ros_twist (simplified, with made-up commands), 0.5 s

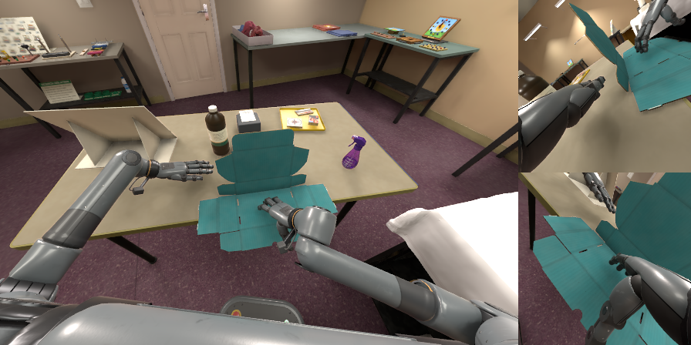R 381 -23 742, -3 6 -100, 82 57 1, 96, tips 17 -36 107, 32 130 107, 6 131 108, -21 131 104. L 518 319 759, 10 -23 -97, -54 80 -25, 28, tips 58 -103 74, 33 -143 97, 6 -153 101, -22 -144 97. Base. Head 6 49. Camera 128 8 1308, 66 6 -75, 10 -100 0

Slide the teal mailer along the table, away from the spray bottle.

right_twist: {linear: {x: 0.033, y: -0.031, z: 0.000}, angular: {x: 0.02, y: -0.02, z: 0.26}}
right_gripper: {position: 0.096}
right_thumb: {thumb_x: 0.000, thumb_y: 0.000, thumb_z: 0.000}
right_index: {index_x: 0.000, index_y: 0.000, index_z: 0.000}
right_middle: {middle_x: 0.000, middle_y: 0.000, middle_z: 0.000}
right_ring: {ring_x: 0.000, ring_y: 0.000, ring_z: 0.000}
left_twist: {linear: {x: -0.001, y: 0.000, z: 0.000}, angular: {x: 0.00, y: 0.00, z: 0.00}}
left_gripper: {position: 0.028}
left_thumb: {thumb_x: 0.000, thumb_y: 0.000, thumb_z: 0.000}
left_index: {index_x: 0.000, index_y: 0.000, index_z: 0.000}
left_middle: {middle_x: 0.000, middle_y: 0.000, middle_z: 0.000}
left_ring: {ring_x: 0.000, ring_y: 0.000, ring_z: 0.000}
cmd_vel: {linear: {x: 0.000, y: 0.000}, angular: {z: 0.000}}
head: {pan: 0.00, tilt: 0.00}
